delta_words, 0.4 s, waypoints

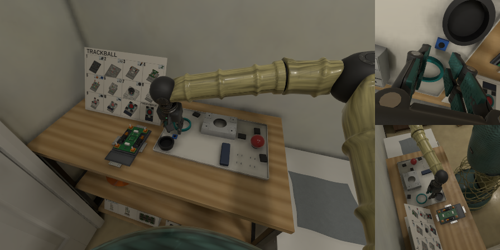R -53 514 512, 8 95 29, -97 1 24, 34. Base. Camera 1375, 0 70 71, 100 0 0

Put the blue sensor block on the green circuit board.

R down 30 away 3 tipaway 0 close 3 B500500500
